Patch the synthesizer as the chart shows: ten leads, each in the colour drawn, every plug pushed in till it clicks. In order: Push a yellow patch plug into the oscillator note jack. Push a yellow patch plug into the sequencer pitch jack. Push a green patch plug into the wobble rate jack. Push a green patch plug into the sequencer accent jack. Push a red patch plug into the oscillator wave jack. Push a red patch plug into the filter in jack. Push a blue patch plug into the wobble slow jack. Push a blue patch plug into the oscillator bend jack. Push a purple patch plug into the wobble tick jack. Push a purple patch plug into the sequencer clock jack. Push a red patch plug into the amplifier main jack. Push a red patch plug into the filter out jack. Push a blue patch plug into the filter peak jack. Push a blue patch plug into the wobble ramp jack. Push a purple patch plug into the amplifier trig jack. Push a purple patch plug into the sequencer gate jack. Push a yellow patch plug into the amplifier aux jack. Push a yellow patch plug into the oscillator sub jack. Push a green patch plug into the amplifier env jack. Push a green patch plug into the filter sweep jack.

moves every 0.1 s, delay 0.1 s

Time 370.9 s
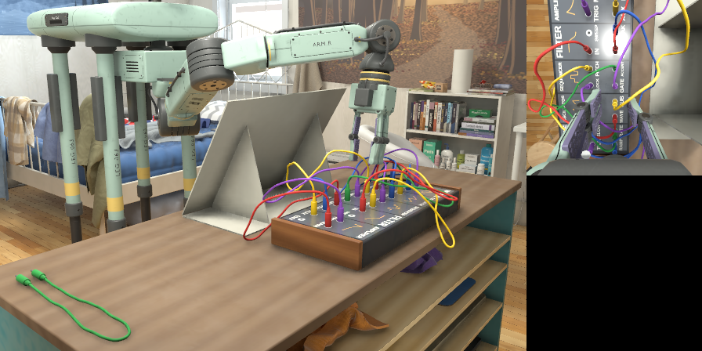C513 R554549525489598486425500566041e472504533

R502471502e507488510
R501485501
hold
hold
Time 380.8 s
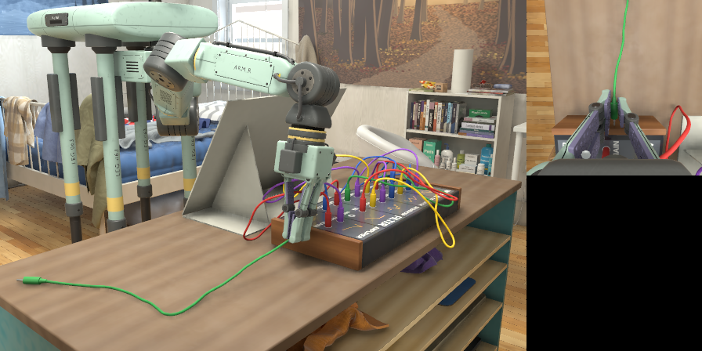C513 R512571460488598487425500566011e452503528

hold
hold
R502500502500501500500
R503500505e498502499
R504497505e496504498
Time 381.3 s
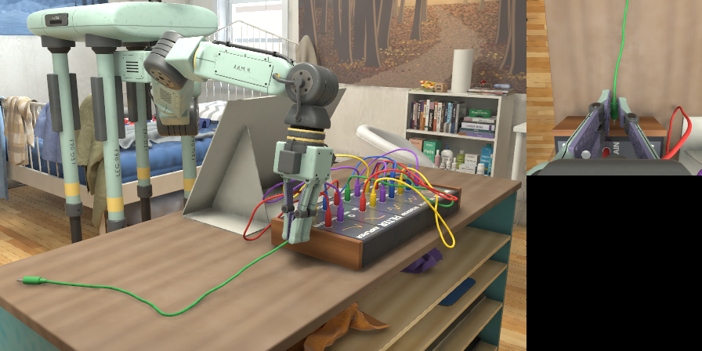C513 R512571460488598487425500566011e453502528

R503495504e496504498
R504492504e498502499
R505491505e499501500
R506491506e499501500
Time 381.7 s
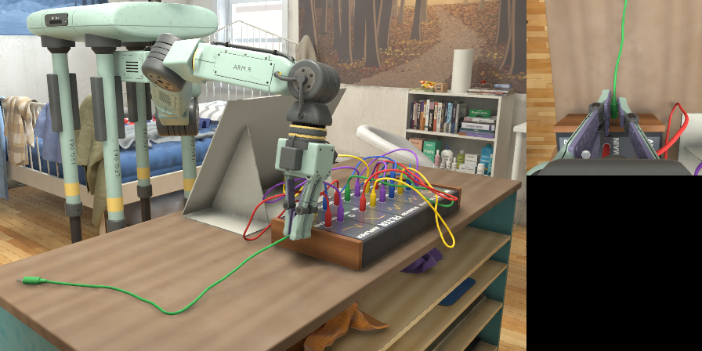C513 R513570461488598486425500567011e451504527

R507492507e500501500
R508493508e500503499
R508495509e500502499
R508497509501500499500e499503499
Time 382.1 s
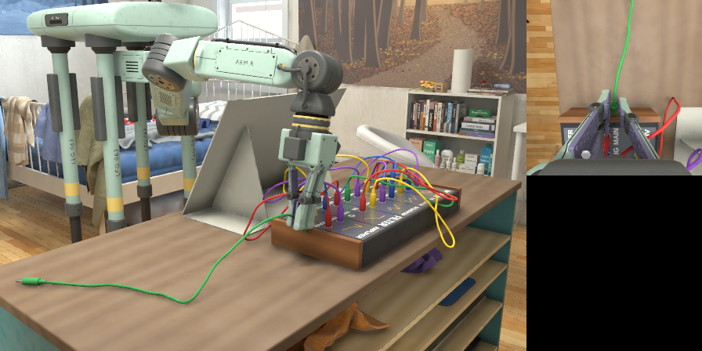C513 R515566463488598486425500566012e451504527

R507498507e499503499
R504499504
hold
hold
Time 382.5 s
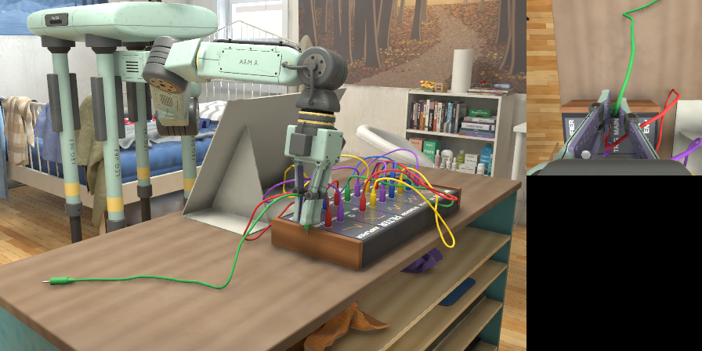C513 R517565466488598487425500566011e451505527

R500500500500500500494
R500500500500500500494
R500499500500500500494e498504498
hold
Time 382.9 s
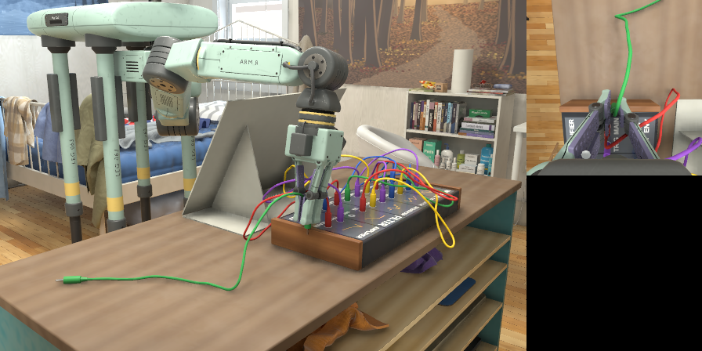C513 R517565466488598487425500566011e451505527

R500498500
R500490500e500502500
R500479500e501503499
R499463500e504498501
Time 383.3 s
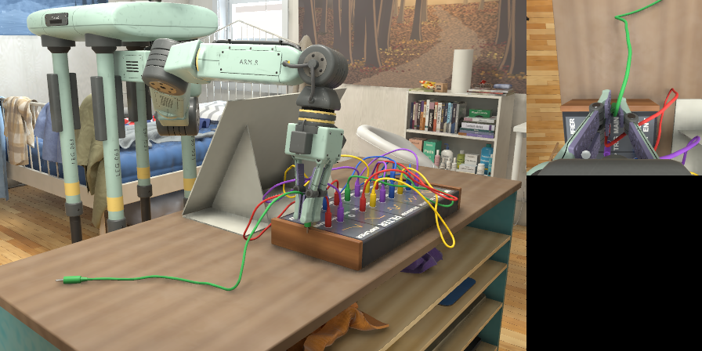C513 R517564466488598487425500566010e451506526

R499452502e508489506
R499447512e504479511
R498455525e494477511
R497482537e477489503
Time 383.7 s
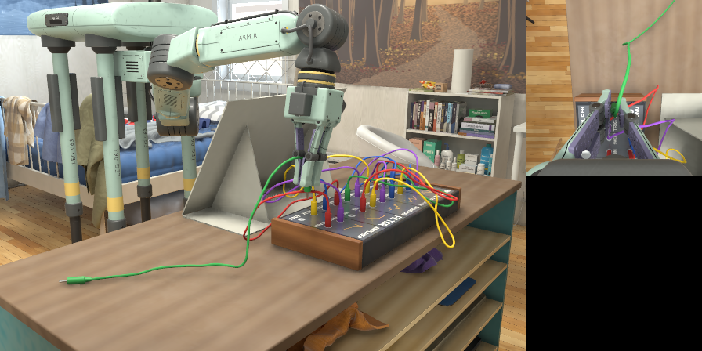C513 R517546467489599487425500566010e452502528

R496515541e468509493
R497540528e473524487
R499549512e484527487
R500543501e493521491
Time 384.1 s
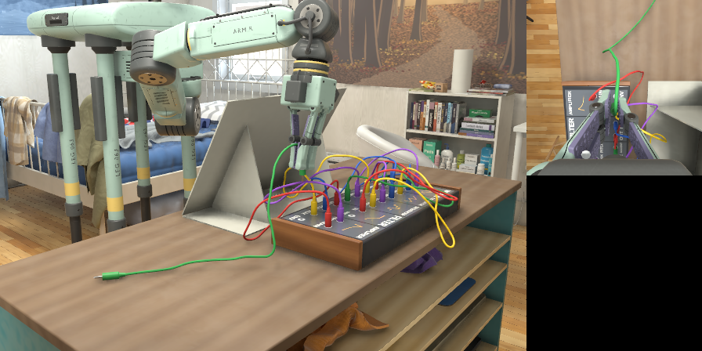C513 R516547481488598485425501566010e442503527

R500530500
R500515500
hold
hold
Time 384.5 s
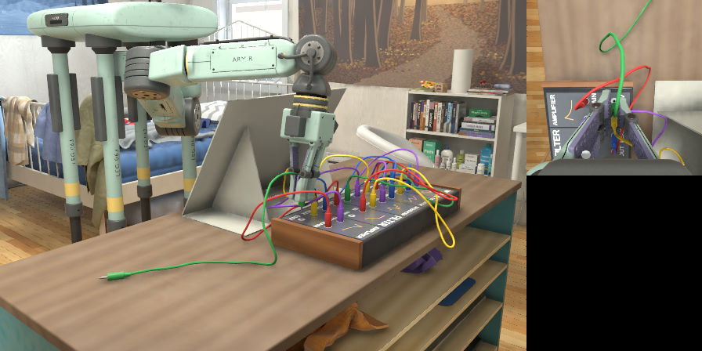C513 R516560482488598487425500566010e440509524

hold
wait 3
R494500499
R488499497
R485501497
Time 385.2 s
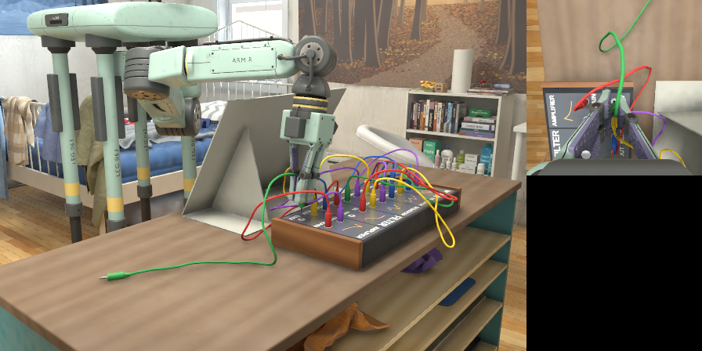C513 R515561482488598487425500566010e439509524

R489504498
R499507500
R507507501
R512504503
